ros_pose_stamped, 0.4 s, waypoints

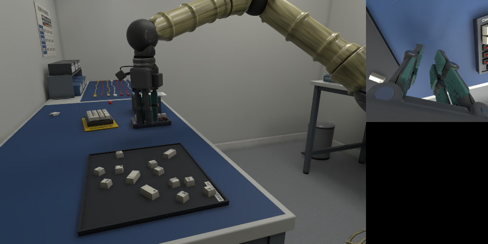R 780 -199 932, 0 -1 -100, -29 -96 1, 24. Camera 652 521 1129, 3 -96 -28, -100 -3 -1
pose: {position: {x: 0.7804, y: -0.1992, z: 0.9322}, orientation: {x: 0.989, y: -0.147, z: 0.000, w: 0.006}}
gripper: {position: 0.0237}

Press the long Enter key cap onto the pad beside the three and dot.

pose: {position: {x: 0.7768, y: -0.0810, z: 0.9312}, orientation: {x: 0.978, y: 0.210, z: -0.001, w: 0.004}}
